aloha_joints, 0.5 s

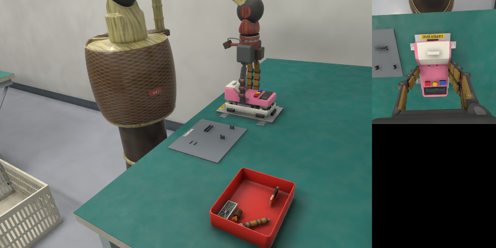R joints -22 16 51 82 0 31 2, 523 201 73, -1 -1 -100, -35 94 0, 77. Torso joints 294. Base. Camera 1178 -499 482, -74 48 -48, 58 81 -9
[-0.385, 0.280, 0.893, 1.435, 0.000, 0.542, 0.029, 0.58, 0.294, 0.000, 0.000, 0.000]

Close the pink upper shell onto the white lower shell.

[-0.385, 0.293, 0.896, 1.426, 0.002, 0.535, 0.028, 0.51, 0.294, 0.000, 0.000, 0.000]
